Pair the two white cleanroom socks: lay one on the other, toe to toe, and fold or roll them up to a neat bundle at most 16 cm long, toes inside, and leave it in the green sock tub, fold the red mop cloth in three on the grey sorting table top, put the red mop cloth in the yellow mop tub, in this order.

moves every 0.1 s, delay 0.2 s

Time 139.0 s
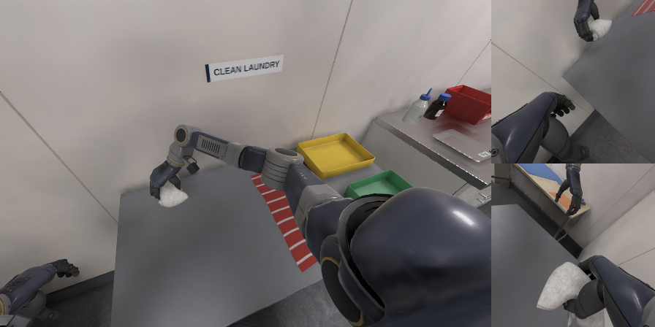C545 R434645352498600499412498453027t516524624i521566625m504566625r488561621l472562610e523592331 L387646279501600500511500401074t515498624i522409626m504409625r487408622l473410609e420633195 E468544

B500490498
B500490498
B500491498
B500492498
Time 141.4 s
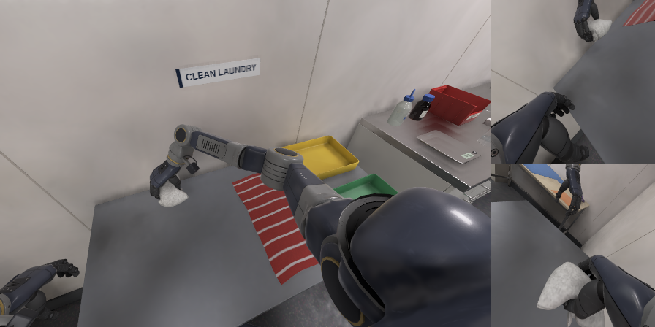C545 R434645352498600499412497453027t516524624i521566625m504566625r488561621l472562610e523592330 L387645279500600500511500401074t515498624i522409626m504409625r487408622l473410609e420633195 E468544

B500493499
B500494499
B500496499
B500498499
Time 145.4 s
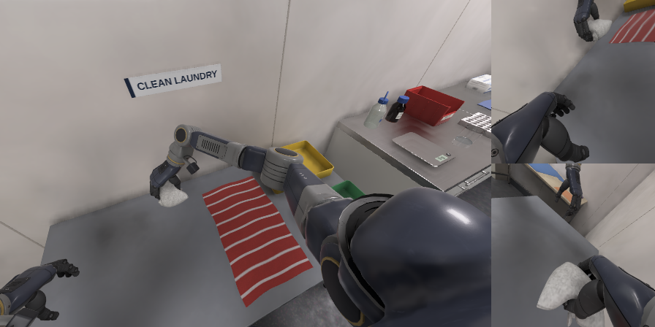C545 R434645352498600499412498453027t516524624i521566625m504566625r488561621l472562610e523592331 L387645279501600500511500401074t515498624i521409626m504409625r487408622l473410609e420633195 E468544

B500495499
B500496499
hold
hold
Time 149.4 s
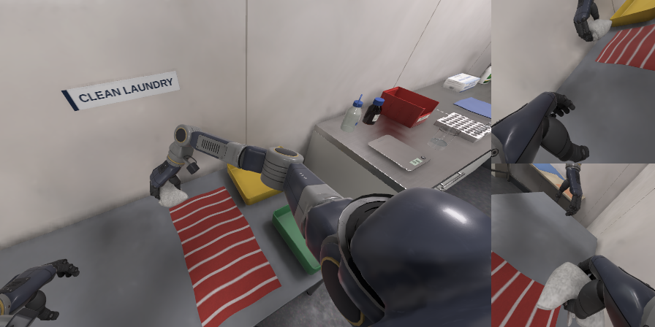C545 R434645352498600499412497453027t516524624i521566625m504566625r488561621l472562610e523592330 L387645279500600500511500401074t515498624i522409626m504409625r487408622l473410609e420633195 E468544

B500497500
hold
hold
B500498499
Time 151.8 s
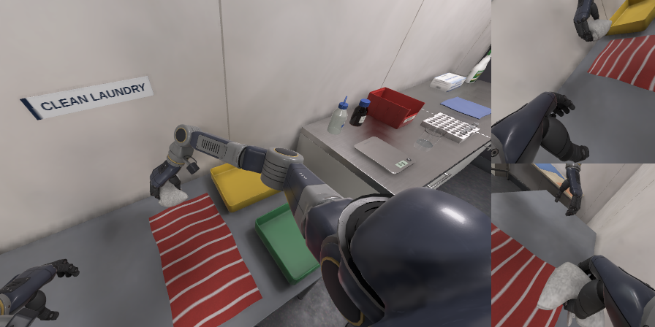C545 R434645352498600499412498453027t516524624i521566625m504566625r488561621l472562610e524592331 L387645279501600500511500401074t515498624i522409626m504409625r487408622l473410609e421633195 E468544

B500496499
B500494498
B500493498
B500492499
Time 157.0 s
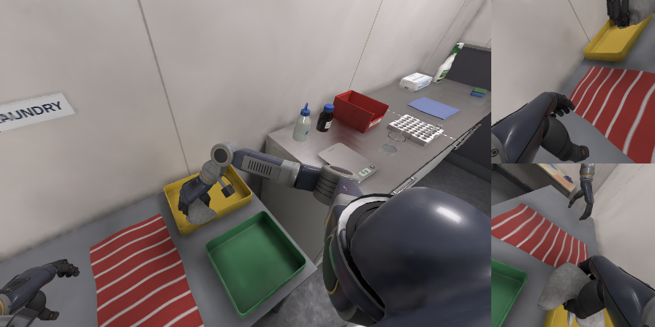C545 R466646333497600500406497466027t516524624i521566625m504566625r488561621l472562610e564603321 L387646279501600500511500401074t515498624i521409626m504409625r487408622l473410609e420633195 E468544

R549501472499506499500e545509461
R549501471499506499500e544505457
R548502471499506500500e542502451
R547502473500505500500
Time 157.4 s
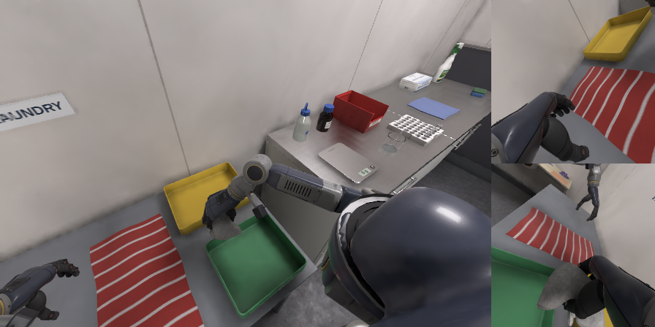C545 R486647320497600500403497476027t515524624i521566625m504566625r488561621l472562610e584607303 L387646279501600500511500401074t515498624i521409626m504409625r487408622l473410609e420633196 E468544

R543505475500505499500
R537511478499504499500e528486456
R525522485499503499500e522478477
R513531493e514478498
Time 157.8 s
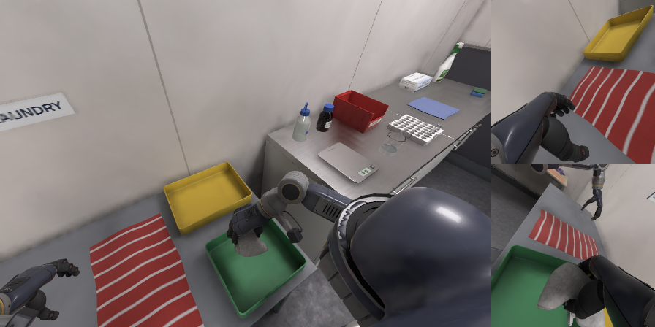C545 R504649310496600500401497483027t515524624i521566625m504566625r488561621l472562610e598605280 L387645279501600500511500401074t515498624i522409626m504409625r487408622l473410609e420633196 E468544

R505534498e506483511
R502533499e502486517
R501528499e500489517
R501523499e498492516
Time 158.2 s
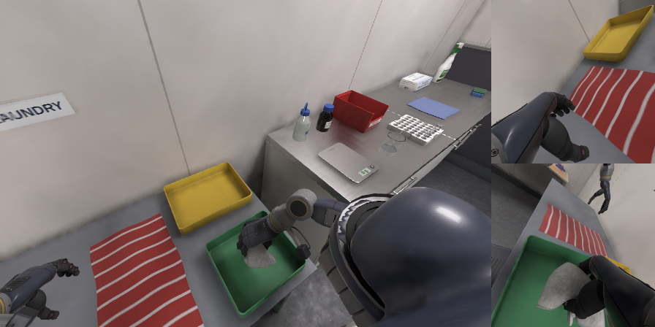C545 R507661308497600500401497485027t515524624i521566625m504566625r488561621l472562610e602599280 L387646279500600500511500401074t515498624i521409626m504409625r487408622l473410609e420633196 E468544

R501519499e497494514
R500517499e497500508
R500512500
R500507500
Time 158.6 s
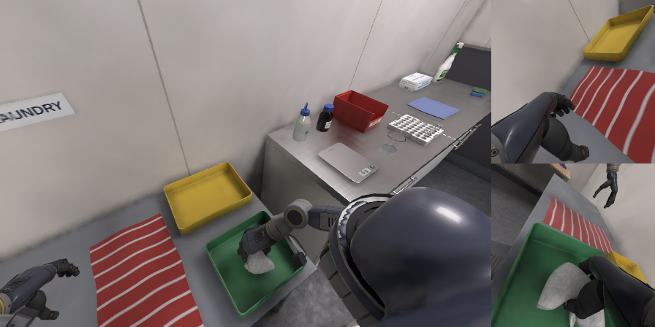C545 R507672308497600500401497485027t515524624i521566625m504566625r488561621l472562610e601595288 L387646279500600500511500401074t515498624i521409626m504409625r487408622l473410609e420633196 E468544

hold
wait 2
R501500499t499499500i500502501
Rt499492502i500511503m500506502r499503501l500501500
Rt499479502i500521503m500515503r499514503l499508501
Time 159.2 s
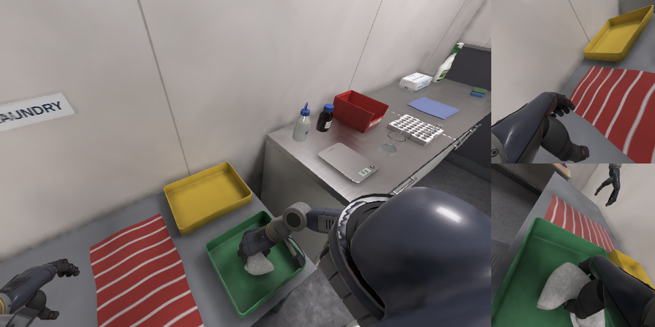C545 R507674308497600500401497485027t516524624i521566625m504566625r488561621l472562610e601596288 L387645279500600500511500401074t515498624i522409626m504409625r487408622l473410609e420633196 E468544

Rt500473500i500532499m500530502r499527504l499517501
R500499499t501474497i500528496m500533499r501531501l499531497
Rt501483497r501527498l499529494
Rt500490498m500513498r501517498l501519494
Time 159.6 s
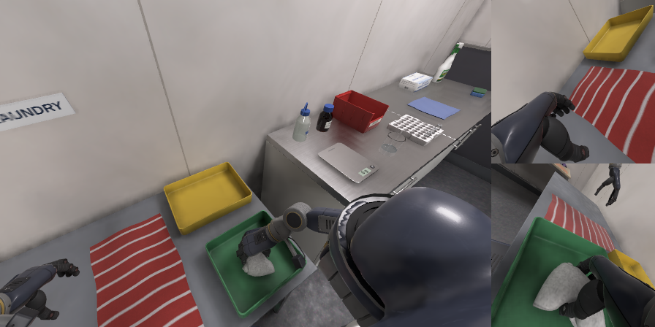C545 R508674308497600500401497485064t515506626i521588628m504581628r487574625l471571611e601596288 L387645279500600500511500401074t515498624i522409626m504409625r487408622l473410609e420633196 E468544

Rm500505499r500513497l502511495
hold
Rl501504498
Rr500501500l500502499
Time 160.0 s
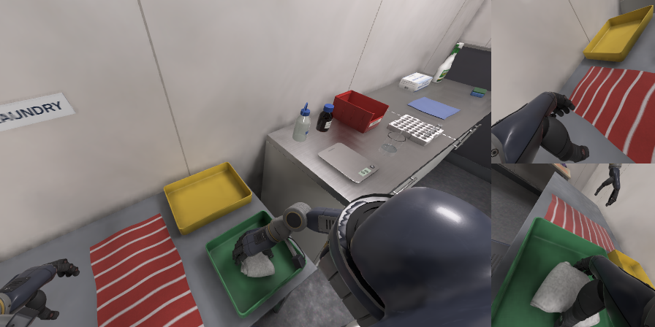C545 R507674308497600500401497485096t515488623i521605624m504606626r488603623l471600604e601596288 L387646279500600500511500401074t515498624i521409626m504409625r487408622l473410609e420633196 E468544

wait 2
R500499499
R500495499
R500489499
R500480499
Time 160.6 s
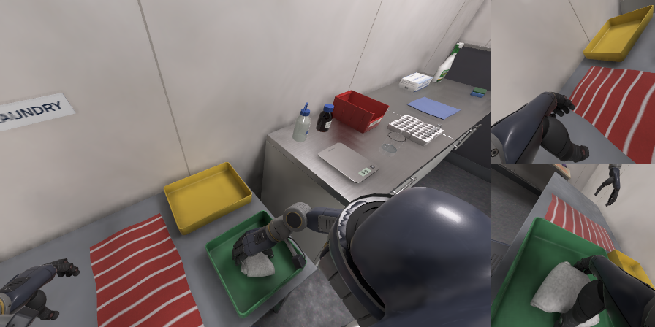C545 R507674308497600500401497485096t515488623i521606624m504607626r488607622l472604602e601596288 L387645279500600500511500401074t515498624i521409626m504409625r487408622l473410609e420633196 E468544

R500471499t500501501i500499501m500498500r500499500l500499500
R500464499
R498461498500501500500t500503501i500497501m500497500r500497500l500498501 L502500498
R490466495500505500500t500503501l500497502 L507501494500498500500
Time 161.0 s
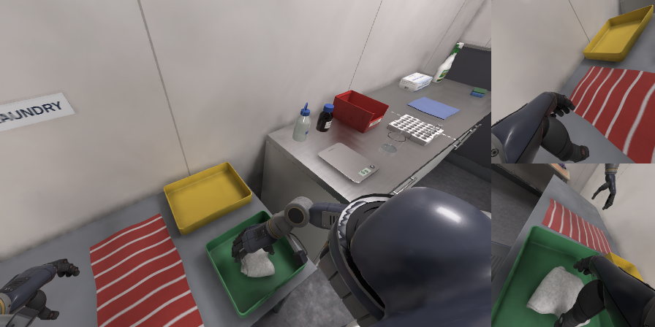C545 R507664308497600500401497485096t515488623i521606624m504606626r488606622l472603603e603590288 L387646279500600500511500401074t515498624i521409626m504409625r487408622l473410609e420633196 E468544

R480475492500510500500t500504501i500498500m500497500r500497500l500499501 L513503489500496500500
R471485488500514499500t500504501i500501500m500501500r500497500l500498501 L519504485500494500500
R464492486500516500500t500509502i500499500m500499500r500495500l500497502 L523505483500493500500
R463495486500517500500t500503500i500501499m500496500l500499500 L523504484501492501500
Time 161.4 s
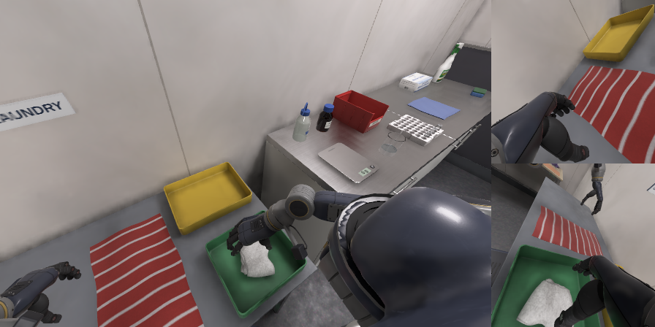C545 R501651306498600500400498495094t515492624i521599626m504603626r488603622l472602604e601591292 L391647276501600500515500401074t515498624i522409626m504409625r487408622l473410609e431637197 E468544

R465496487500517500500t500503500m500496500r500496500l500499500 L522503485501493501500e577502544
R464497487500517500500m500496500r500497500 L523504484500493500500e575490546
R462497486501518500500t500502499i501502498m500496499r500496500l500496502 L524506482499493500500e570481539
R461501486501519500500i501499498m500496499 L521509483499494500500
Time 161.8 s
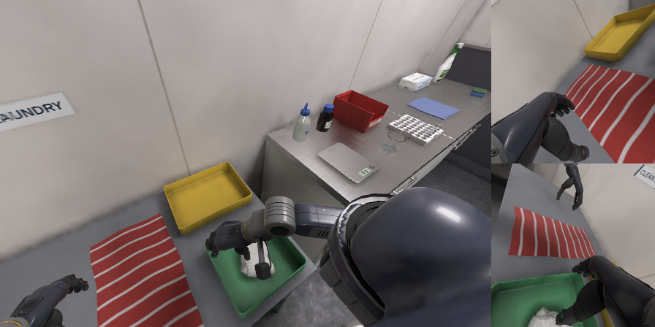C545 R485649300498600500402498520085t515497625i520595627m504600626r488598622l472599604e586612294 L400648270500600502526503403074t515498624i522409626m504409625r487408622l473410609e464637213 E468544

R460506486501519500500t500499500i500500499m499500500r500499500l500498502 L516513486499495500500
R460514485501518500500t500507501i500502500m500497501r500498500l500498501e446537469 L509517491
R460522484501518501500t500503500i500497499m500495500r500497500l500498501e452530460 L504520496
R461525485501518501500t500505500i500498500m500498500e456523454 L501521498500500500500
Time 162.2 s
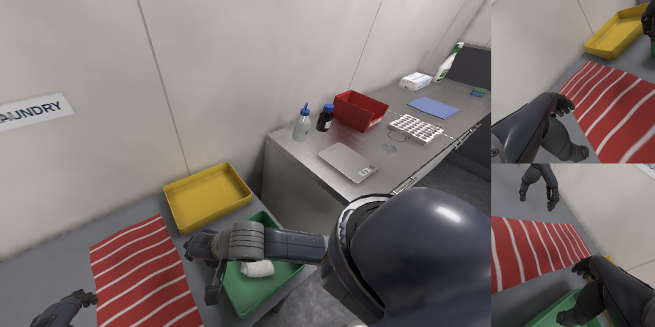C545 R470650296499600501410499543082t515499624i521595626m504596625r488595622l472596606e567628289 L407652264499600502534502406074t515498624i521409626m504409625r487408622l473410609e482630220 E468544

R464524486501517500500t500498499i500502499m500499500r500499500l500498501 L500520499
R472519489500513500500t500499500i500501500m500499500 L501516499
R482513492500508500500t500503500i500496500m500497500 L501511499
R491506497501504500500t499500500m500498500 L501505500
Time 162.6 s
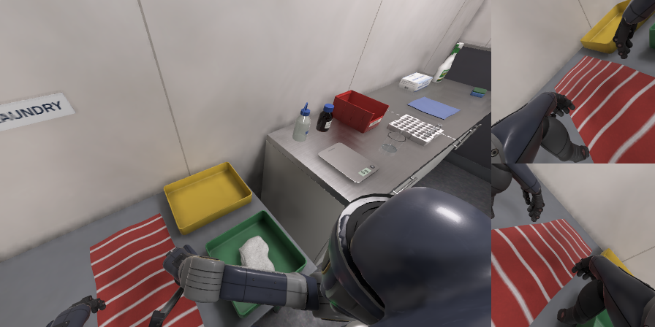C545 R454660290499600501425499566076t515503625i521595626m504594625r488592622l472594607e547639269 L409660263499600502535502406074t515498624i522409626m504409625r487408622l473410609e487627222 E468544

Rt500504500i500499500
R500500500t500498500i500499500
hold
Ri500499500
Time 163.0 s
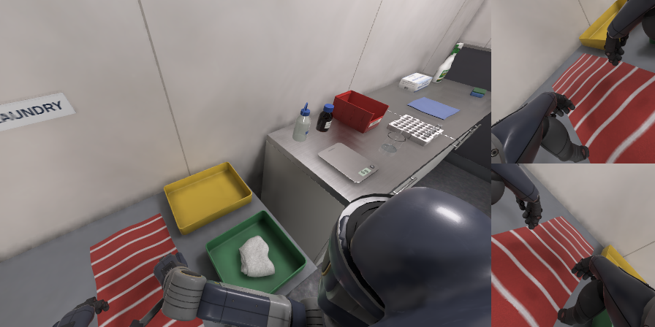C545 R448663288499600501430499572072t515504625i521592626m504591625r488592622l472593608e541639259 L409664263499600502535502406074t515498624i522409626m504409625r487408622l473410609e488626222 E468544

hold
R500501499 L500501499
R500504500 L500504499
R500510500 L500509499
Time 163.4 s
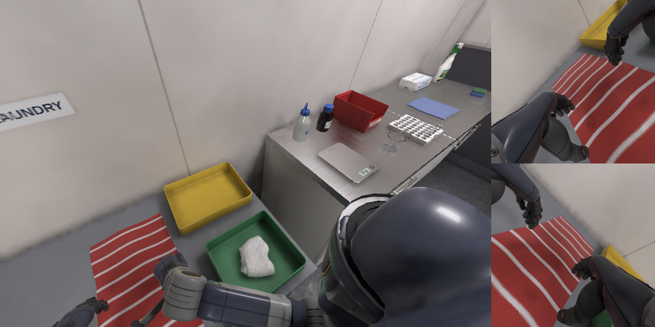C545 R448664288499600501430498571074t515502625i521591626m504591625r488592622l472593608e541639260 L409664263499600502535502406074t515498624i522409626m504409625r487408622l473410609e488626222 E468544

R500516499500501501500 L500516499e501498503
R500520498 L499521499e501498503
R500520499 L500520499500501500500e501499502
R500517499 L501516499
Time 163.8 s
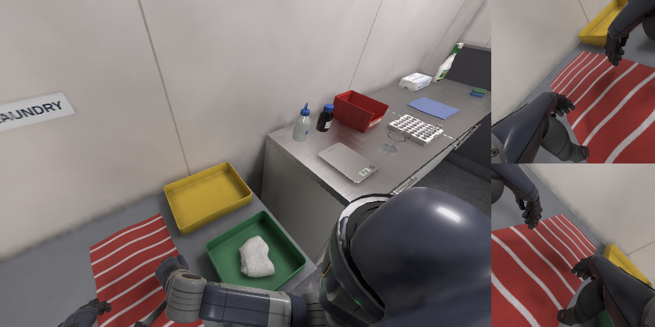C545 R448670288499600501431498572074t515502625i521591626m504591625r488592622l472593608e543639264 L408670263499600502535502406074t515498624i522409626m504409625r487408622l473410609e489626222 E468544

R501512499 L500513499
R501509499 L501509499
R500505499 L501505500
R501505499 L501504499
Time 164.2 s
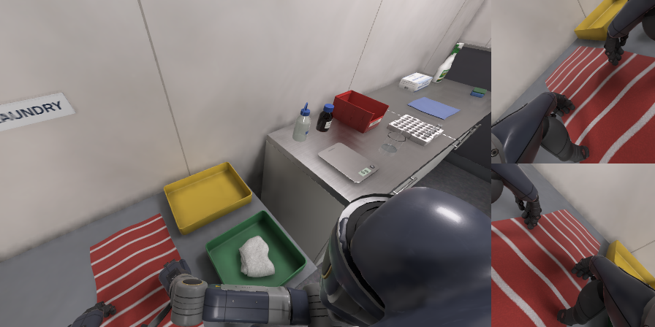C545 R448676288498600501431498572075t515502624i521591626m504591625r488592622l472593608e545639267 L408676263499600502534502406074t515498624i522409626m504409625r487408622l473410609e489626222 E468544

L500504499
Rt501500500
hold
hold
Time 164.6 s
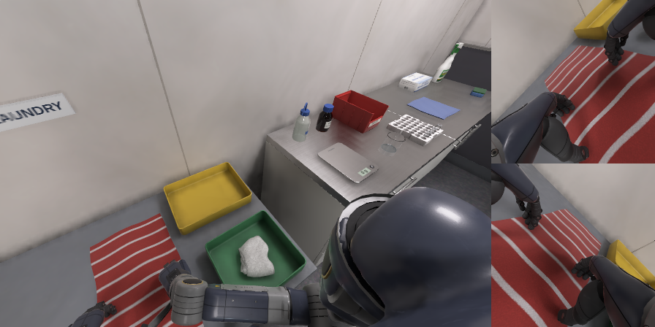C545 R448676288499600501431499572074t515503624i521591626m504591625r488592622l472593608e544639267 L408676263499600501534501406074t515498624i522409626m504409625r487408622l473410609e488626222 E468544

R500504500t501501500r500495500l500496501 L500504499t500498500r500505500l499501500
R499504500t501509500i500496500m500497500r500494500l500495501 L500504500t500490500i499504500m500503500r500506500l499502500
Rt501519500i500491500m500495500 Lt501481500i499509500m500505500
R499504501t502528498i500487500m500492499r500497500l500498500 L500504501t501472498i499513500m500508500r500503500l499499499
Rt502527497i500488499m500491499r500496500l500497500 L500504502502500500500t502473497i500513499m500509499r500504500l499500499
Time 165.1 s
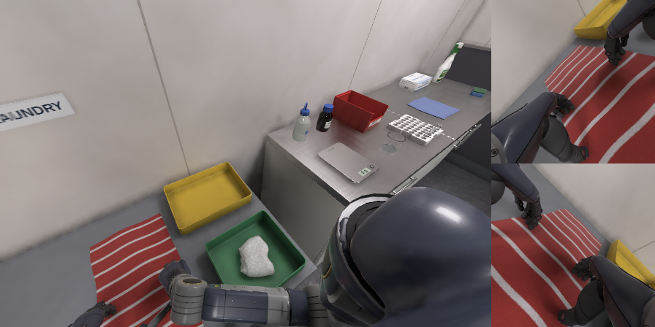C545 R447676288499600501430499572071t514504624i521589626m504590625r488587622l472589609e544639267 L407676263499600501534501406072t515497624i521411626m504409625r487413622l473414610e488626222 E468544

R498505503t502523496i500488499m500490499r500492500l500493500 Lt502477496i500512499m500510499r500508500l499504499
Rt501511498i500490499m500490500r500489500l500489500 L499504501i500511499m500511500r500511500l500508498
R500503501501500500500t500503500m500492500r500490500l500492501 L500503500t500497500i500508499m500508500r500510500l499506499
Rt499495502i500497500m500496501r500495500l500495500 L500503499t500504502i500503500m500504500r500505500l499501499
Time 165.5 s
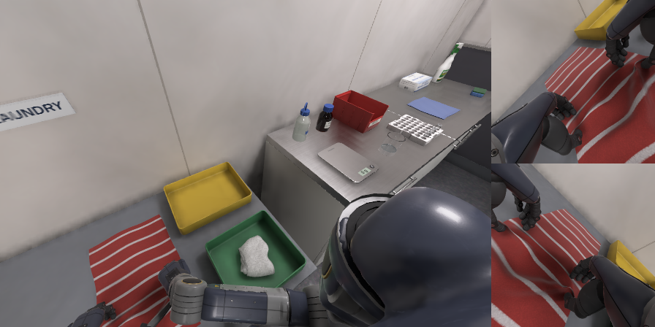C545 R447676288498600501431498572026t516534621i521574625m504577624r488579622l472581609e544639266 L408676264499600503534503406027t516466621i521426625m504422624r487421622l473421610e488626222 E468544

R501503500t499488503i500503501m500501501r500501500l500501500 Lt499513503i500497501m500499501r500499500l500498500
Rt499483503i500506501m500503501r500504500l500503500 L500502499t499517503i500494501m500497501r500496500l501497500
Rt499483503i500507501m500504501 Lt499517503i500493501m500496501
Rt499482502i500506500 Lt499516502i500494501l500499500
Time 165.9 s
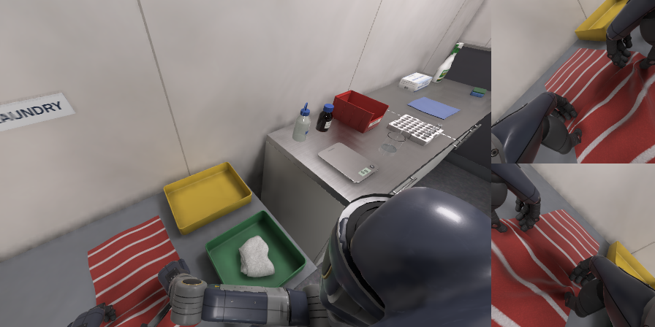C545 R446676289497600502430497572027t516531622i521572625m504574625r488575622l472577609e544639267 L407676265499600503534504406028t516470622i521428625m504426625r487425622l472422609e488626222 E468544

Rt499483501i500502500 Lt500514501i500498500
Rt499484501 Lt500514501
Rt499487501i500499500 Lt501512501
Rt500489501 Lt501510501
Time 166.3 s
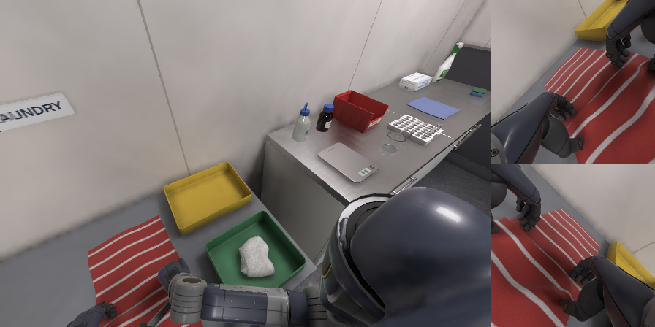C545 R446676289498600501430497572046t515517624i521578625m504578626r488578622l472580610e544639265 L407676265499600502534503406045t514483624i521422625m504422625r487423622l472421610e488626222 E468544

hold
Rt500494500
R500505499 Lt502505500
Rt501497500 Lt502504500
Rt501501500i500498500m500498500r500495500l500495500 Lt502503500
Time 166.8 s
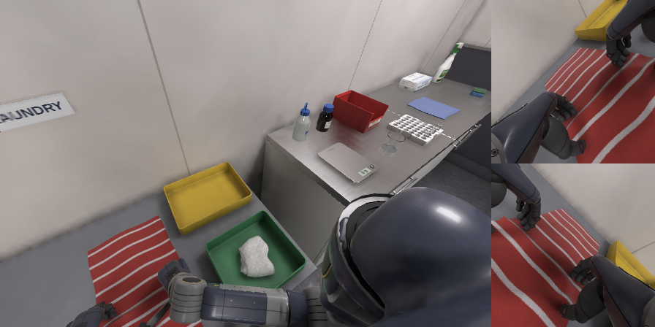C545 R447676289498600501430498572052t514511624i521578625m504578626r488578622l472580610e543639265 L407676265499600502534502406050t514487625i521422625m504422625r487423622l472421610e488626222 E468544

Rt501510499i500495499m500497499r500494500l500494500 L501504499501500500500t501497500i500504500m500504500r500503500l500503500
R500504500502500501500t502517499i500492499m500495499 L501504500502500500500t501495500
R499503501503500502500t502518498i500492499m500495499r500497500l500497500 L500503501502500501500t501489500i500505500m500505500r500505500l500504500
R498502503t502515498i500493499m500495499r500497500l500497500 L500502502503500501500t501493500i500505500m500505500r500505500l500504500
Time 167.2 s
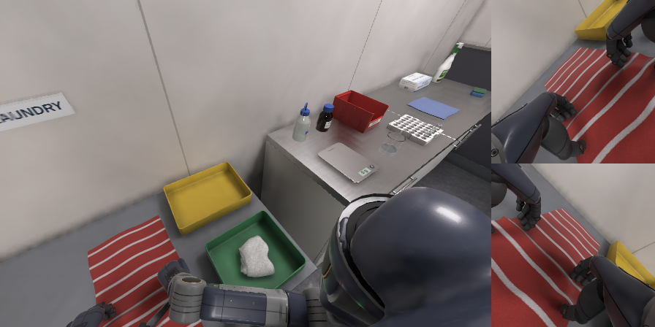C545 R446676289498600501430498572047t514514624i521574625m504576625r488573622l472575610e543639265 L407676265499600502534502406047t514487624i521424625m504424625r487424622l472422610e488626222 E468544

R497502503502500502500t501507499i500495500m500495500r500495500l500495500 L499502502t501490500i500505500m500505500r500505500l500504500
Rt499497502i500499501m500497501r500497500l501497500 L499502502502500500500t501496500i500505500m500505500r500505500l500504500
R499500500t499497502i500499501m500497501r500496500l501496500 Lt501491500i500505500m500505500r500506500l500504500
R499500500501501500500t499498502i500498501m500496501 L501502501502500500500t501496500i500504500m500504500l500504500
